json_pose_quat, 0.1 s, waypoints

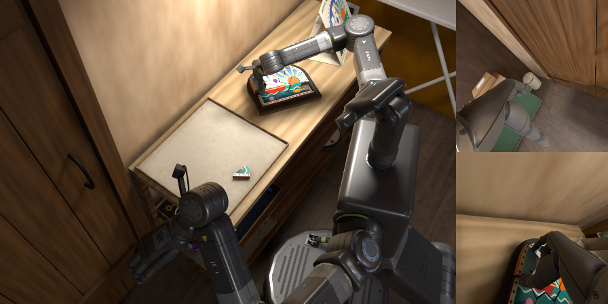R 472 -454 64, 0 0 -100, 49 -87 0, 39, tips 15 9 125, 15 81 126, 6 45 62, -10 43 56, -22 41 51. L 447 396 364, 0 0 -100, -76 -65 0, 96, tips 15 12 123, 21 -106 124, 4 -106 125, -13 -107 122, -28 -104 102. Base. Camera 189 665 1240, 20 -54 -82, -95 -33 -1
{"right": {"position": [0.472, -0.454, 0.064], "rotation": [0.000, -0.967, -0.254, -0.001], "gripper": 0.039, "thumb": [0.015, 0.009, 0.125], "index": [0.015, 0.081, 0.126], "middle": [0.006, 0.045, 0.062], "ring": [-0.010, 0.043, 0.056], "little": [-0.022, 0.041, 0.051]}, "left": {"position": [0.447, 0.396, 0.364], "rotation": [0.003, 0.907, -0.421, 0.000], "gripper": 0.096, "thumb": [0.015, 0.012, 0.123], "index": [0.021, -0.106, 0.124], "middle": [0.004, -0.106, 0.125], "ring": [-0.013, -0.107, 0.122], "little": [-0.028, -0.104, 0.102]}, "base": [0.000, 0.000, 0.000]}

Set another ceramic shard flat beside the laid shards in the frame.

{"right": {"position": [0.472, -0.455, 0.063], "gripper": 0.023, "thumb": [0.015, 0.016, 0.124], "index": [0.016, 0.073, 0.125], "middle": [0.006, 0.044, 0.063], "ring": [-0.011, 0.043, 0.056], "little": [-0.022, 0.042, 0.051]}, "left": {"position": [0.447, 0.397, 0.364], "rotation": [0.004, 0.907, -0.421, 0.000]}}
